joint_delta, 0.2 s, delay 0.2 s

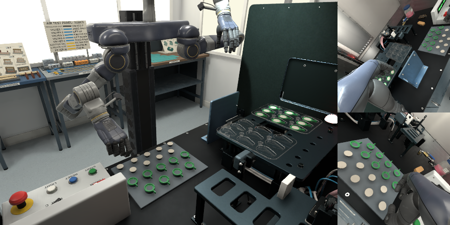R joints 107 48 -80 119 64 -79 -12, 370 -354 874, 1 2 -100, 97 24 1, 19, tips 17 23 106, 17 70 107, 6 44 75, -10 40 66, -21 39 59. L joints 74 103 -28 116 117 -103 31, 310 210 1175, 0 1 -100, -89 46 0, 96, tips 15 12 123, 21 -106 124, 4 -106 125, -13 -107 122, -28 -104 102. Torso joints 520. Base. Camera 937 -563 1323, -72 54 -44, 60 80 0

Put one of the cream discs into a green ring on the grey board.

R496227603481310376313501t500501500i500500500m500500499r500500500l501500499 L500500501500501500501500 B500500500
